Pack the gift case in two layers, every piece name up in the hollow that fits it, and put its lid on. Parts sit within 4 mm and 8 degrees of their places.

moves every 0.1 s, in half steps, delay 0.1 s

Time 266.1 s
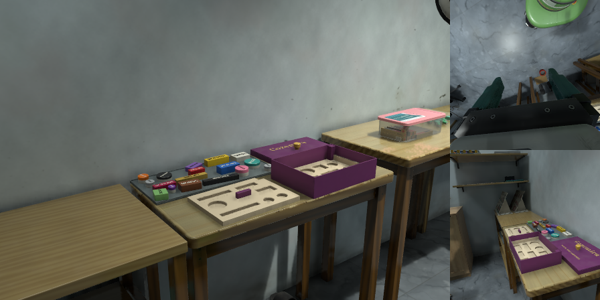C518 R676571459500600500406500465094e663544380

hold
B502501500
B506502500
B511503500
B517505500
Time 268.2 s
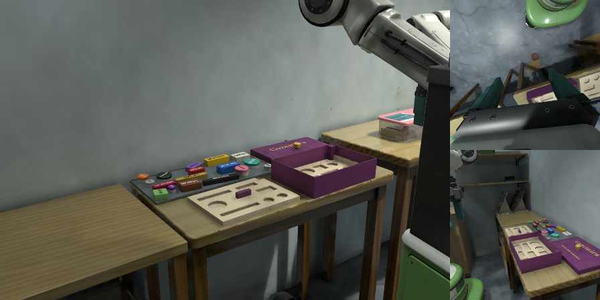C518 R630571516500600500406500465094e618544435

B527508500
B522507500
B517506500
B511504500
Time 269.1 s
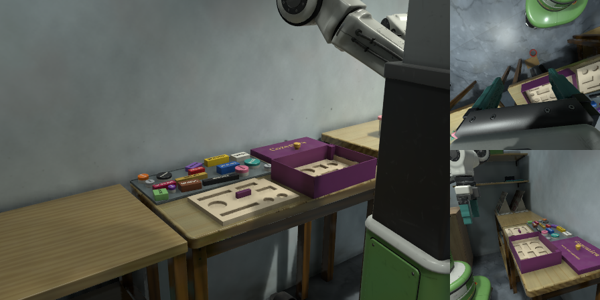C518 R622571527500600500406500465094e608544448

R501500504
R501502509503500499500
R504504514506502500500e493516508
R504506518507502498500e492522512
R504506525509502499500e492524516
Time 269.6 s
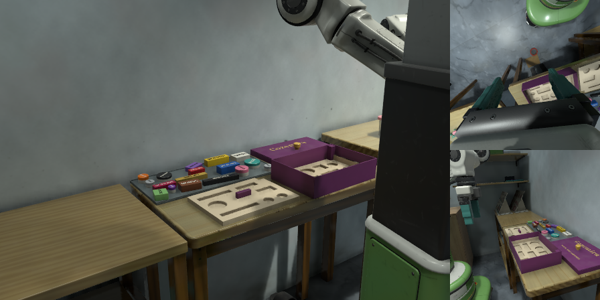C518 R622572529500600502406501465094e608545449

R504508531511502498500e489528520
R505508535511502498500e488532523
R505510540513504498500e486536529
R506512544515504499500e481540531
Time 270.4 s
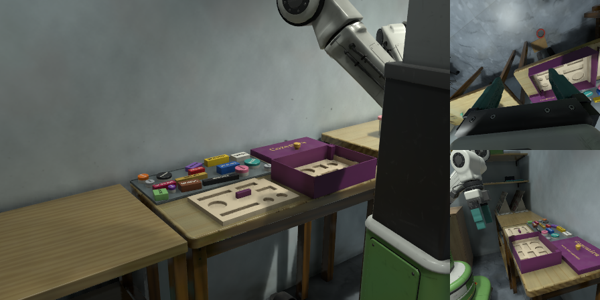C518 R624576545503598520405509471094e602560461

R500518555518508496500e458550547
R498518556518508498500e455550552
R496520556516510497500e450548555
R493524557516510497500e444546557
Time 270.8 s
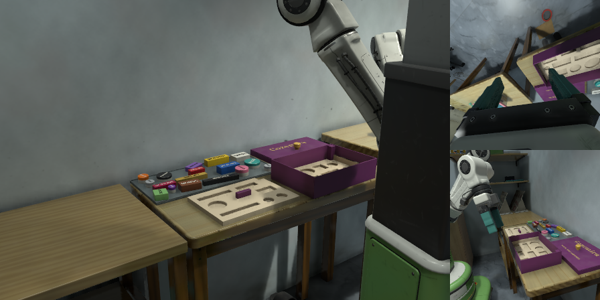C518 R625580558507594534403515479094e591573474

R489524557515510499500e438544559
R486526554513512498500e431542561
R480528552511512499500e426538561
R474530550509512499500e420534561
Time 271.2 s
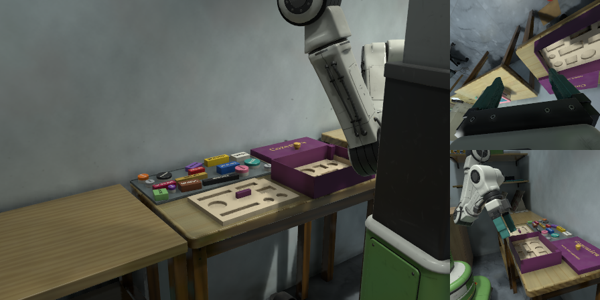C518 R623585569511590542402518487094e581580483

R469532548509512499500e413528561
R461534546506510500500e410524560
R455536544502510501500e406516559
R448536539500510500500e403510555
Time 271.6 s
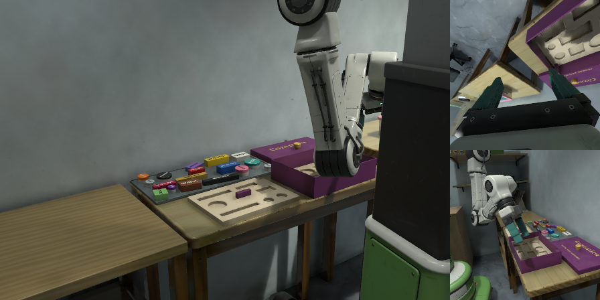C518 R615593580515587546402518497094e558587499

R442534535498508499500e398504552
R436534533496508501500
R428534530494506500500
R424532525493504502500e392482543
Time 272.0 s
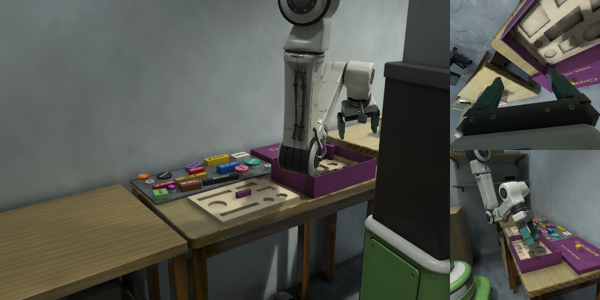C518 R602601588517588543402518503094e537586510

R416528522491502501500e391474541
R413524519489500501500e395468534
R408520515487498500500e400462527
R405516512487496500500e403458524
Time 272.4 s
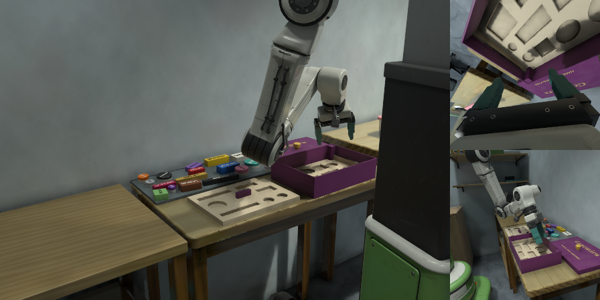C518 R587606592517591538401517503094e520582516

R404510509485494501500e407454519
R403506505485492501500e412448516
R404500503485490499500e414444511
R403498500485488499500e420442506
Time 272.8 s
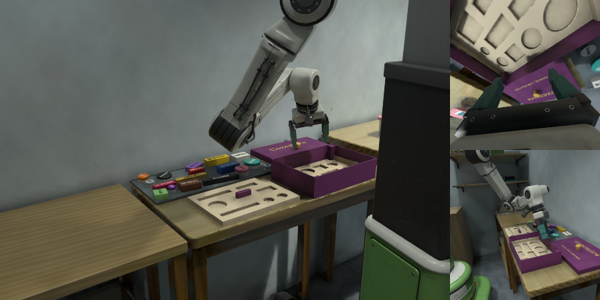C518 R564608594515595528401516496094e495569520

R405494499485486501500e427440504
R406490495485486501500e432440502
R410488492485484501500e437440499
R412486491486480504500e442440497
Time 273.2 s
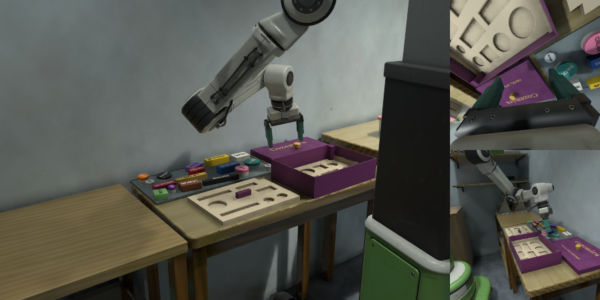C518 R546607594512597520402515486094e483560521

R415484490486480504500e449440495
R420484487486480504500e453442495
R424482487488480504500e458444492
R431482487490480505500e465448492
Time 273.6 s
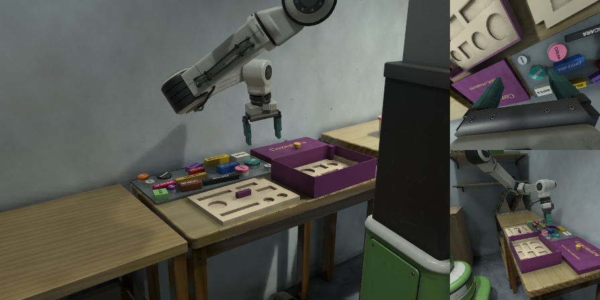C518 R528604592508599512405511470094e472547519

R435482486490482505500e469452492
R441482486490482503500e473456493
R449482489492484504500e477460494
R455484489492486504500e480464495
